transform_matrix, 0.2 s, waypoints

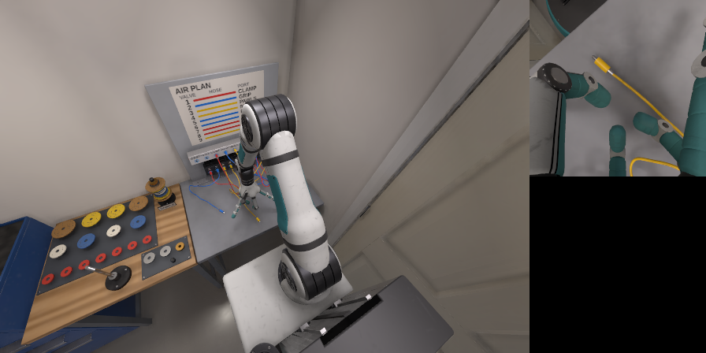R 463 -6 85, -27 2 -96, 96 -1 -27, 33, tips 0 -25 132, 111 -36 130, 14 20 133, -15 20 132, -113 -36 129. Base. Camera 11 152 880, 57 -29 -77, -45 -89 0
matrix: 0.019 0.963 -0.267 0.463 1.000 -0.013 0.025 -0.006 0.020 -0.268 -0.963 0.085; gripper: 0.033; thumb: 0.000 -0.025 0.132; index: 0.111 -0.036 0.130; middle: 0.014 0.020 0.133; ring: -0.015 0.020 0.132; little: -0.113 -0.036 0.129
base: 0.000 0.000 0.000

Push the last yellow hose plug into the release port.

matrix: -0.204 0.896 -0.394 0.443 0.979 0.186 -0.084 -0.012 -0.002 -0.403 -0.915 0.056; index: 0.113 -0.037 0.129; middle: 0.014 0.019 0.132; little: -0.112 -0.036 0.130
